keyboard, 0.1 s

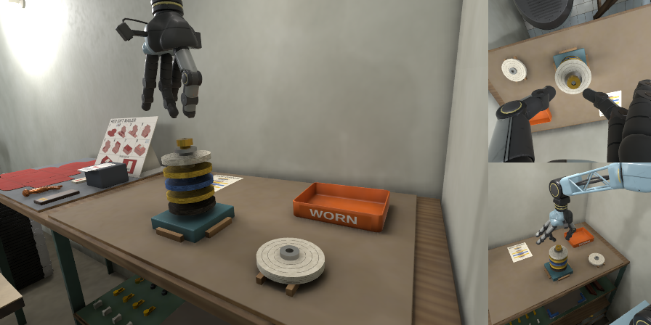R -136 -6 553, 0 100 0, -63 0 77, 50, tips 0 -38 176, 30 122 160, 0 35 178, -30 122 160. Base. Camera 278, -2 22 98, 100 7 0

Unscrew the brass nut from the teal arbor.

> a1 f3 w1 e9 x1
